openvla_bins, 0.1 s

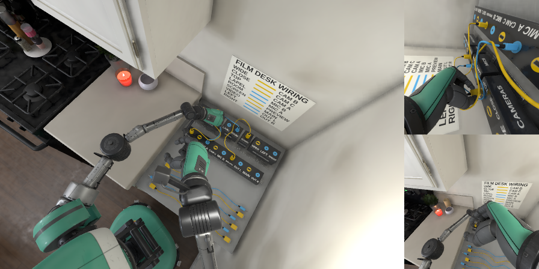R -75 39 536, -62 -10 78, 55 -77 34, 16, tips 15 25 124, 15 69 125, 6 43 74, -10 40 66, -22 39 59. L 88 -88 1044, 34 -25 91, -85 -49 18, 6, tips 13 -32 125, 15 -60 126, 7 -45 63, -10 -43 56, -22 -42 50. Base. Camera 1028, 8 -35 -93

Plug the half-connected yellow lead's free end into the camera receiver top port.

128 128 128 128 128 128 44 128 128 128 128 128 128 128 128 128 128 128 128 128 128 128 128 128 129 129 127 128 0 128 125 126 128 130 126 128 128 128 128 128 128 128 128 128 128 128 128
